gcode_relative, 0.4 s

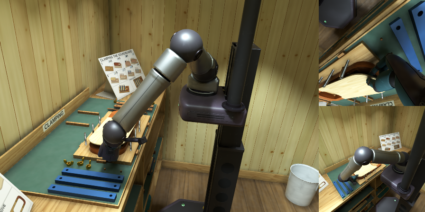R 402 245 83, 30 -92 -25, 11 29 -95, 0, tips 15 38 124, 17 54 126, 6 45 63, -11 43 56, -22 42 50. Base. Camera 125 1067 647, 11 -91 -41, -99 -14 5

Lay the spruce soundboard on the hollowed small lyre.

G91 G1 X0.0 Y0.0 Z0.0 A0.0 B0.0 C0.0 S6.4
M100 (thumb) -0.5 -3.9 0.1
M100 (index) -1.8 9.1 -0.8
M100 (middle) 0.0 -1.4 9.2
M100 (ring) 0.3 -2.9 8.0
M100 (little) 0.6 -3.0 4.0
